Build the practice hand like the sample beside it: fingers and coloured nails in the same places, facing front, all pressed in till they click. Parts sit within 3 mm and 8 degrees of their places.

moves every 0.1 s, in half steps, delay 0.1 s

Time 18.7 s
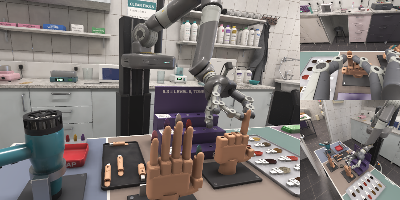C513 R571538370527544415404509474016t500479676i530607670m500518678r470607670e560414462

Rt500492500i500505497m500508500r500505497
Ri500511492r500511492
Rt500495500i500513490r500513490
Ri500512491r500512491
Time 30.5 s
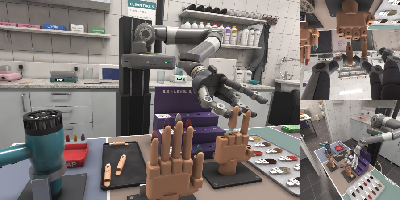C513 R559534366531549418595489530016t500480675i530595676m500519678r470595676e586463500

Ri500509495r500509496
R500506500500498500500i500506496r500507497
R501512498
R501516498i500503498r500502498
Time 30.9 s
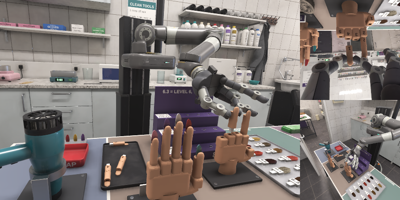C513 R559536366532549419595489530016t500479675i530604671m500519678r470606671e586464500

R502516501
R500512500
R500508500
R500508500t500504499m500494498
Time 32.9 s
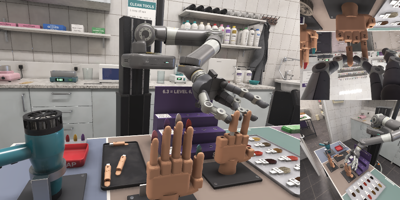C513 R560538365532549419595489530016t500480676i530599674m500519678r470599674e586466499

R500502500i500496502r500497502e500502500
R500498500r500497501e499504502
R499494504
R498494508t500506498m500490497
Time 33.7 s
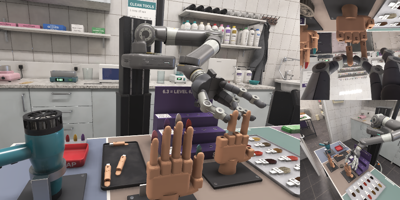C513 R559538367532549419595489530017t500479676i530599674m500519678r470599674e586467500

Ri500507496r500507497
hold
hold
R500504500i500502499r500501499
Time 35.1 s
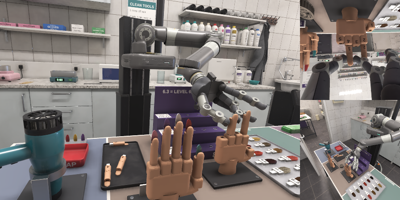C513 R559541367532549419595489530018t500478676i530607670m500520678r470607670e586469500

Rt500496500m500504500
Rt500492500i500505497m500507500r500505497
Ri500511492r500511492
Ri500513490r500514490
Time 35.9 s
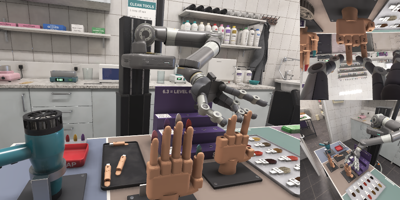C513 R559540367532549419595489530035t500470676i530624658m500528678r470624658e586468500

R500470500499504502500
R502454499499518502500
R504454499501530502500e498452551
R506468500501538502500e495456553
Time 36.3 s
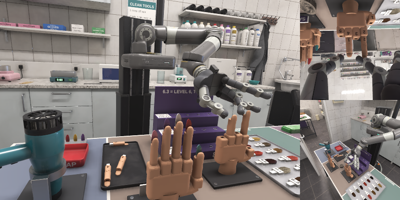C513 R560533366524549416597491522035t500470676i530624657m500528678r470625657e586463503

R507482496499544504500e493456540
R505490495499546504500e493454525
R505494497501546502500
R505498497504546501500
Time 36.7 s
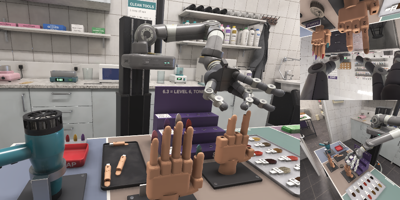C513 R560529365492550414599493486035t500470676i530624657m500528678r470625657e584450511

R505500495511544499500
R504498495520540495500e471396419
R502498494527536491500
R502498494533536485500e449404394
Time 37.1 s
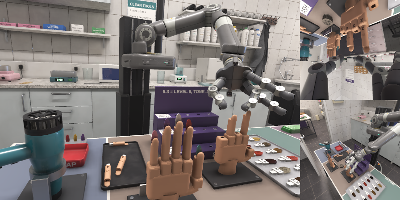C513 R560529365469561427590494456035t500470676i530624657m500528678r470625657e579430496

R502498492539540478500
R502498492542542470500e427426375
R499496489541542464500e424444381
R498498491541544459500e418456385
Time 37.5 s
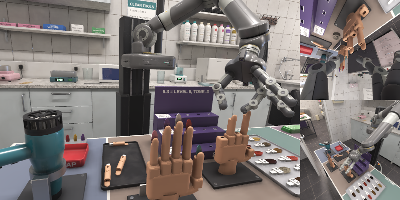C513 R561530364466585459570494429035t500470676i530624657m500528678r470625657e564414471

R498500491538544455500e414466393
R496500491533546449500e415474405
R494502492529546448500
R495500495520540458500
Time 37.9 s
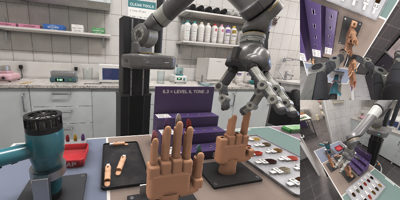C513 R561530363491599491540495409035t500470676i530624657m500528678r470625657e547409451

R497500497509530476500
R500502500503518488500
R499502502501508496500
R496502499
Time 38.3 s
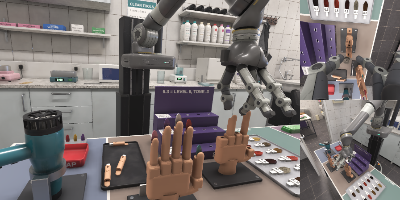C513 R561530363501600495525495403035t500470676i530624657m500528678r470625657e542407448

hold
hold
R498508499
R496518499
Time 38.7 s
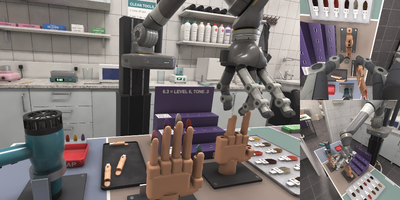C513 R560530363501600495525495403035t500470676i530624657m500528678r470625657e542408447

R496530499502500501500
R498536499
R500536500
R500528500
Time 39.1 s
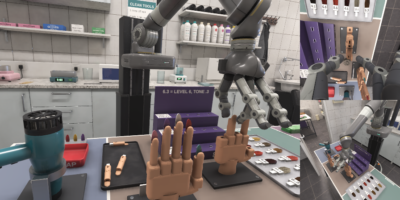C513 R560538363501600496525496403035t500470676i530624657m500528678r470625657e543412444

R500516500
R500510500
hold
hold
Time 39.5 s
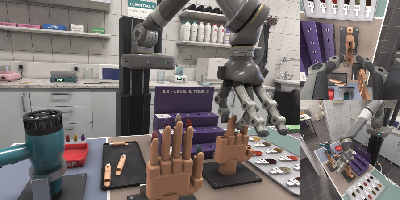C513 R560541363501600496525496403035t500470676i530624657m500528678r470625657e544413444

hold
Rt500505500m500496500
Rt500506500m500495500
hold
Rt500506500m500495500
Rt500506500m500495500
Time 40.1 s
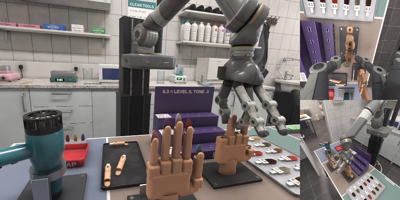C513 R560540363501600496525496403026t500475676i530624657m500524678r470625657e544413444

Rt500506500m500495500
Rt500506500m500495500
Rt500506498m500491497
Rt500518492i500494505m500472487r500497503
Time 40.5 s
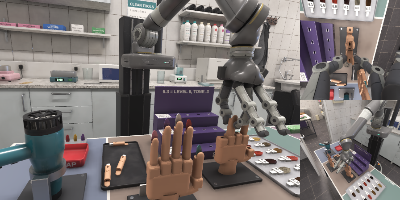C513 R560540363501600496525496403017t500480677i530624657m500520679r470625657e544413444

Rt500530484i500493506m500455473r500493506
Rt500533481i500493506m500451468r500491508
R500492500t500533482i500492506m500451469r500492507
R500482500i500492506r500492506
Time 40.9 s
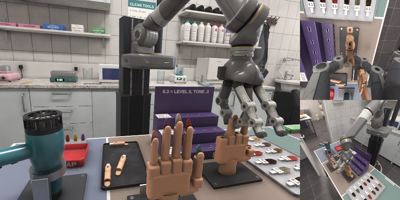C513 R560540363501600496525496403013t500482675i530618663m500519677r470618663e543413444

R499456502497500497500i500492506r500492506
R501428502491500495500i500492505
R513402506480500490500i500492505r500495503
R527390514471500484500
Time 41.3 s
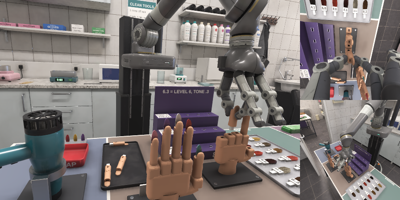C513 R560528363504599491525490404013t500482675i530608670m500519677r470610669e539402452

R537384517473500484500i500493504r500499501e470422583
R544386514482500489500i500494503r500496502
R555398511497500497500
R557422510511500505500i500496502r500497502
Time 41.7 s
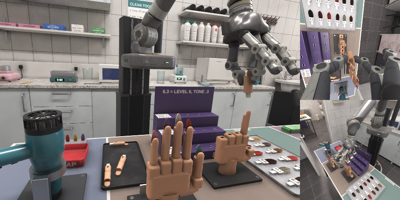C513 R570503366514596474523471407013t500482675i530600674m500519677r470605672e535389467

R550490508523500513500i500496501r500497502
R538564505529500516500
R525614499523500515500i500497501r500499500
R511628499514500508500
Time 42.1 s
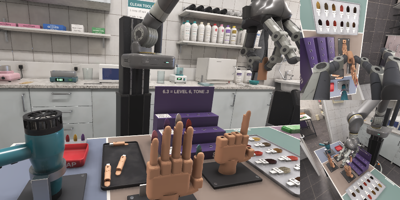C513 R579506368505599490525489404013t500482675i530595676m500519677r470602674e545401458

R501628502507500504500m500450468r500500499
R498624499503500503500r500497501e531566463
R501614498502500501500r500495502e527560470
R500594500r500494503
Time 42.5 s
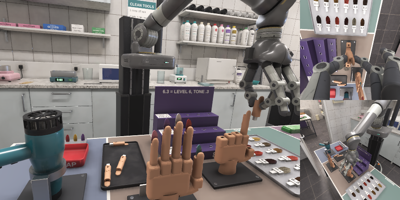C513 R580534368500600496525496403013t500482675i530595676m500519677r470600674e552415450

R498558501
R498528501
R500510500
hold
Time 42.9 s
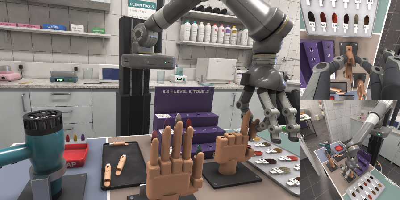C513 R580545368501600496525496403013t500482675i530595676m500519677r470595676e553420447

hold
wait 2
R500502500
R499506502
R499512504496500499500
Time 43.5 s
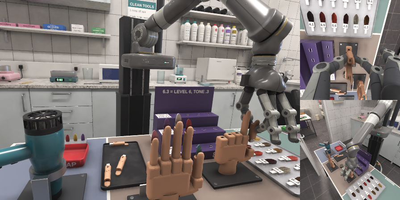C513 R580546368501600496525496403013t500482675i530595676m500519677r470595676e553420447

R498518506494500500500
R498518506496502501500
R499518502
R498516499498500499500
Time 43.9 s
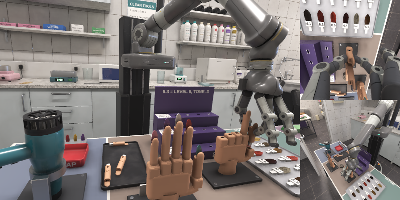C513 R580549369501600493524493403013t500482675i530595676m500519677r470595676e554421448

R498512499
R499508502
hold
hold
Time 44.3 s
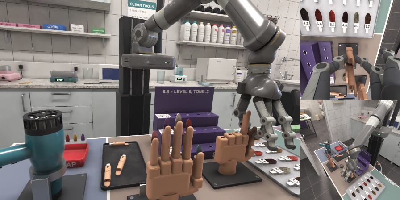C513 R580551369501600492524492403013t500482675i530595676m500519677r470595676e555421448

R500502500
hold
hold
R499502502
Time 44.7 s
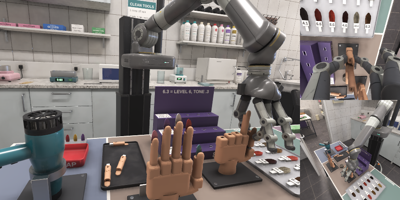C513 R580552369501600492524492403013t500482675i530595676m500519677r470595676e555421448

R499504502
R500510500
R500514500
R499516502
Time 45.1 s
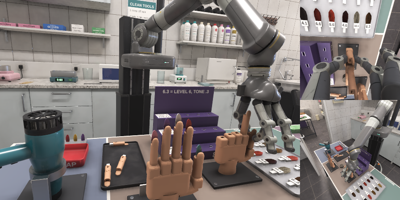C513 R580554369501600492524492403013t500482675i530595676m500519677r470595676e555423447

R499518502
R499524502t500531483r500499500
R499530502
R500530500t500532483m500451470
